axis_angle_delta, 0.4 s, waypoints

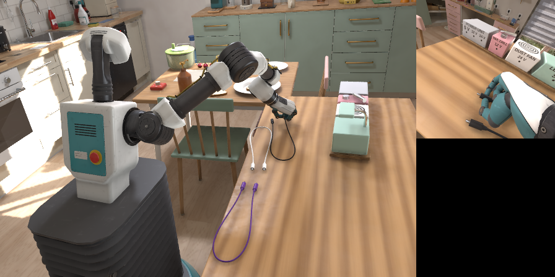R 599 -507 805, 33 9 -94, 24 -97 0, 0, tips 18 36 105, 19 56 107, 7 44 63, -10 42 56, -22 41 51. Base. Camera -751 -739 1468, 80 36 -47, 35 -93 -10

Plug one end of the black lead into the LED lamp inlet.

position: -2.7 -3.2 6.5; rotation: 0.17 0.00 -0.99 17.1; thumb: 0.3 2.1 -1.3; index: 0.5 -2.0 -1.4; middle: 0.0 0.0 0.0; ring: 0.0 0.2 -0.1; little: 0.1 -0.1 0.0
